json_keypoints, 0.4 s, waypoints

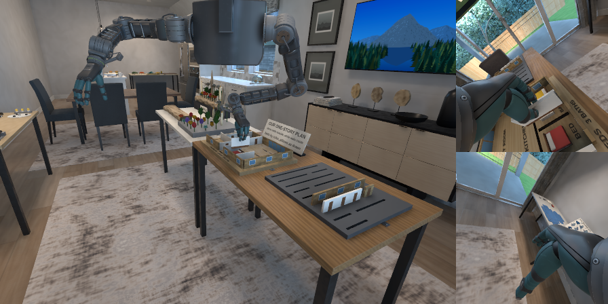R 391 -471 1207, 0 0 -100, 100 -1 0, 96, tips 15 -12 123, 21 106 124, 4 106 125, -13 107 122. L -2 74 955, 4 4 -100, -80 -59 -6, 3, tips 15 -36 124, 24 -54 125, 6 -54 124, -10 -42 56. Base. Camera 1232 196 1366, -92 -14 -37, -16 99 2
{"right": {"points": [390.8, -471.4, 1326.7, 332.9, -470.9, 1206.6, 448.9, -471.7, 1206.7], "thumb": [15.0, -12.1, 123.1], "index": [21.1, 105.7, 124.2], "middle": [4.0, 106.3, 125.3], "ring": [-12.5, 106.7, 121.6]}, "left": {"points": [-7.4, 69.7, 1075.2, -11.6, 67.2, 954.7, 7.1, 80.9, 956.0], "thumb": [14.9, -35.9, 124.0], "index": [24.0, -54.0, 124.8], "middle": [6.2, -54.4, 124.4], "ring": [-9.8, -42.1, 55.7]}, "base": [0.0, 0.0, 0.000]}

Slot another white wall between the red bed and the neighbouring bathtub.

{"right": {"points": [390.8, -471.5, 1326.8, 332.8, -471.5, 1206.8, 448.8, -471.5, 1206.8], "thumb": [14.9, -12.0, 123.1]}, "left": {"points": [-4.0, 69.6, 1061.8, -10.8, 68.6, 941.6, 5.1, 80.7, 942.3], "thumb": [16.1, -49.1, 119.8], "index": [22.0, -48.3, 122.8], "middle": [6.1, -48.6, 121.8], "ring": [-9.8, -42.2, 55.6]}}
